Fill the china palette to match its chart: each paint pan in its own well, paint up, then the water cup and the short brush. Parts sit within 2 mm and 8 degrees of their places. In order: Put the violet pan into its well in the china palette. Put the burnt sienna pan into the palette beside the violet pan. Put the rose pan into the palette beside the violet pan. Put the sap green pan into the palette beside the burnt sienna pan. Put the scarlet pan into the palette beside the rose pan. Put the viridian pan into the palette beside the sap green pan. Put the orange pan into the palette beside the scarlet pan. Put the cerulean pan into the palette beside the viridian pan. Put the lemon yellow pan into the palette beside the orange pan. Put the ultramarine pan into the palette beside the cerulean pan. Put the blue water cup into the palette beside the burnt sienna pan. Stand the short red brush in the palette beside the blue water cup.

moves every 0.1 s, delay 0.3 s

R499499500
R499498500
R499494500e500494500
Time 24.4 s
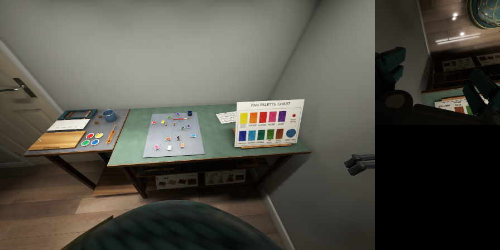C544 R662606296500600500407500538112e680567179

R500488500e500488500
R499482500e500482500
R499478500e500479500
R499474500e500476501
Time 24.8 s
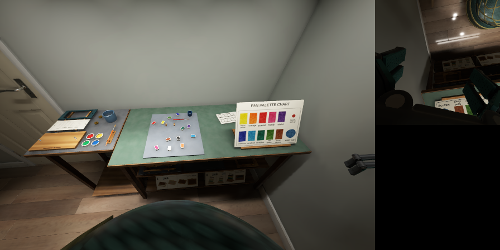C544 R662606296500600500407500538112e680567179

R499472500e500476501
R499474500e500477501
R499478500e500478500
R499478500e500478500
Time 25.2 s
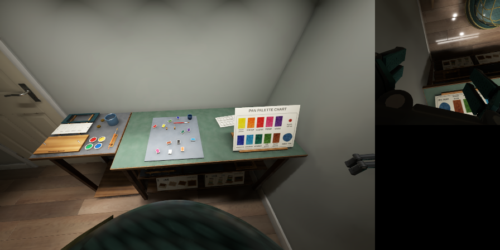C544 R662605296500600500407500538112e680567180

R500477501e500478500
R500479501e500479500
R499481500e500481500
R499480500e500481500
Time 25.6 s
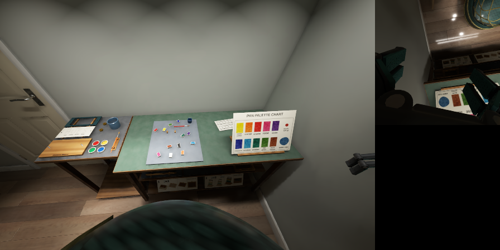C544 R662604296500600500407500538112e680567180

R499481500e500481500
R499480500e500481500
R499480500e500481500
R499480500e500481500
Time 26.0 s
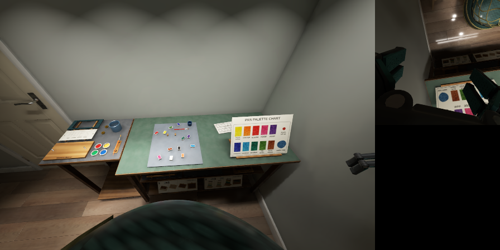C544 R662604296500600500407500538112e680567180

R499481500e500481500
R499482500e500481500
R499481500e500480500
R499483500e500479500
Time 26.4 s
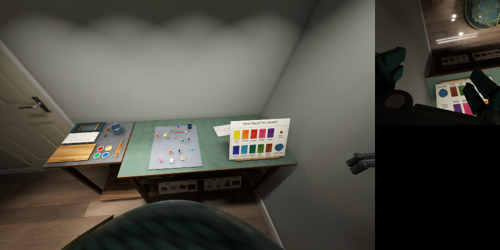C544 R662604296500600500407500538112e680567180

R499487500e500483499
Re499490500
R500498500
hold
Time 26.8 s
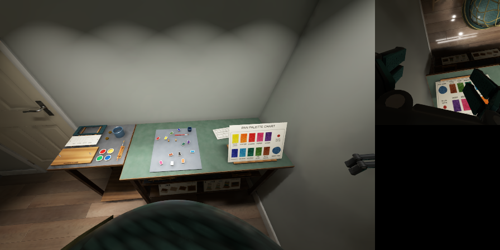C544 R662606296500600500407500538112e680568179

hold
hold
hold
B500500504
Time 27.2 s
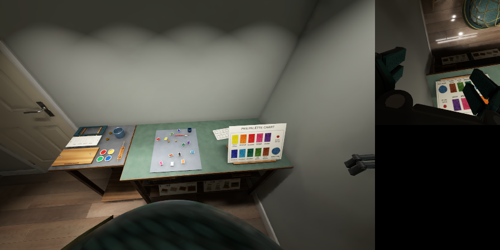C544 R662606296500600500407500538112e679567179

B500500514
B500500528
R498500503 B500500541
R497499504 B500500552
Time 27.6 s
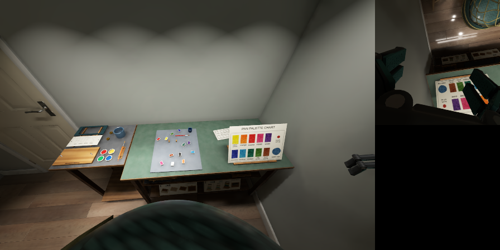C544 R662606296500600500407500538112e680567180

B500500563
B500500570
R497499502 B500500574
B500500574
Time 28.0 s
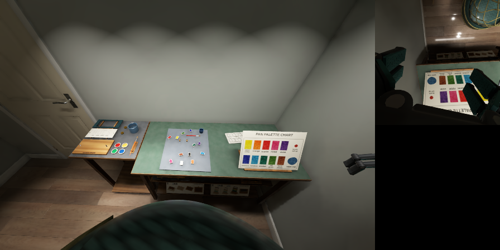C544 R661606297500600500407500538112e679567181

R497499501 B500500572
B500500568
B500500562
B500500553
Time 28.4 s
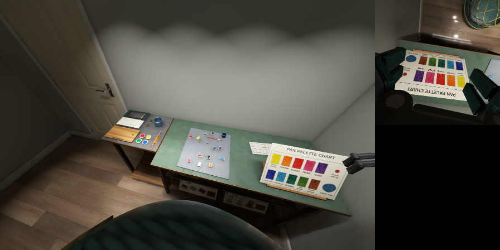C544 R661606297500600499407500538112e679566181

R502500498 B500500541
R502501497 B500500527
B500500514
R499499498
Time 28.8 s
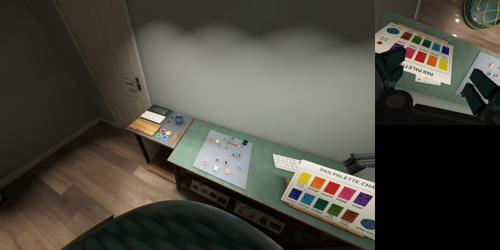C544 R662606297500600499407501538112e680566180

R499498498
hold
hold
hold
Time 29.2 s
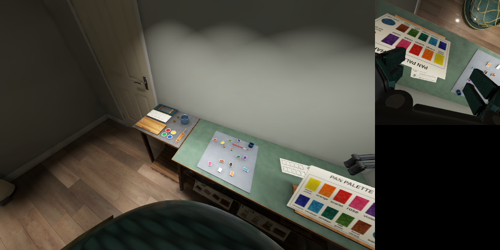C544 R662606296500600500407500538112e680567179

hold
R496503504500502500460
R492508509499505500460
R485516517499509501460
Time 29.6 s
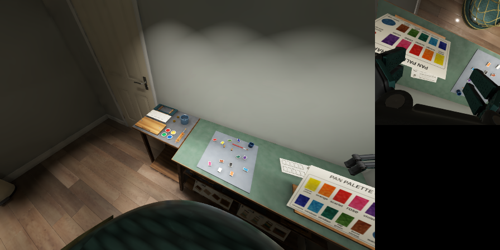C544 R662606296500600500407500538112e680567179

R479524525498514501460
R475529530497519501463
R472532534497523502500
R471534535498527503500
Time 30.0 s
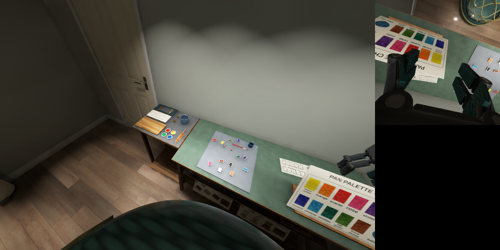C544 R656613303499600498413500550068e681564187

R471534535498529503500
R471534535498530503500
R471534536499530504500e499500545
R471534536499530504500e499505541
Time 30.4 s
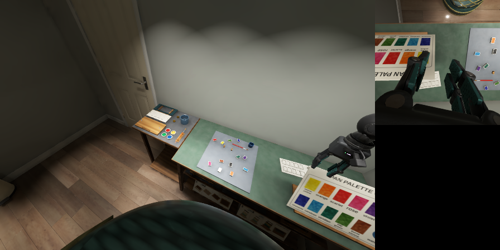C544 R645627318494600494438501579042e683559207

R473533536500530504500
R473533537500530505500
R473534537501530505500
R473534537501530504500
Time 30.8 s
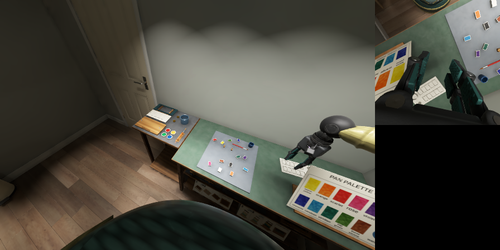C544 R633643333487599496479501598042e682559226

R473533537501530504500
R473534538502530504500
R474535537503529504500
R475536536503527504500e490517534
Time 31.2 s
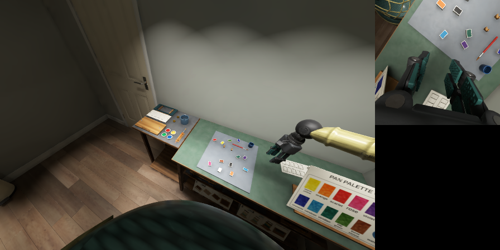C544 R621657349481598503523502597042e679562244

R477537535503524503500e488520535
R479537532503520502500
R482536526502515502500
R487531519502509501500
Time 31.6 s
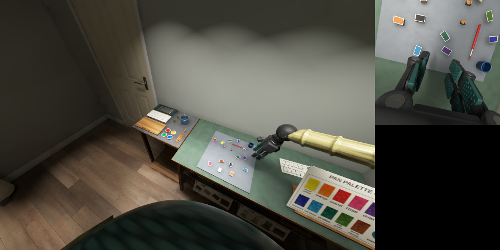C544 R610675366479597515561501579042e675569260

R492526512502504500500
R496518506502502500500
R498512502
hold
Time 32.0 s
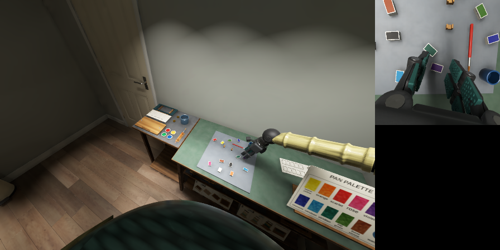C544 R605687373480596518570501571042e670575271

hold
hold
R500500500
hold
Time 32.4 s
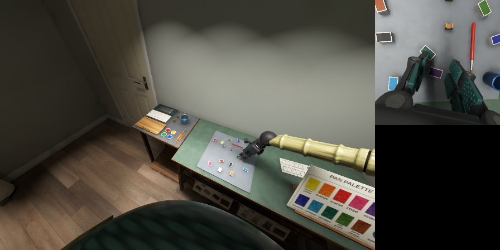C544 R605690374480596520571500571042e669577272

R500502500
R500503500
R501505500500501500500
R501507501
R500509500
